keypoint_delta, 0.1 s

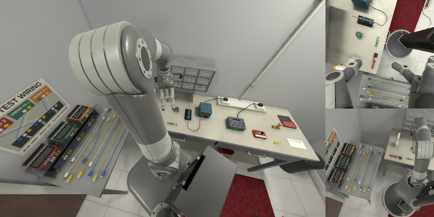R 43 524 528, 14 99 -1, 0 -1 -100, 81, tips 0 -61 176, 30 125 157, 0 43 174, -30 125 157. Base. Head -50 52. Camera 946, 1 78 62, 100 -2 0

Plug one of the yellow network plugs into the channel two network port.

R479490493495501480513499521t500510500i500500500m500488486r500500500 B500500500
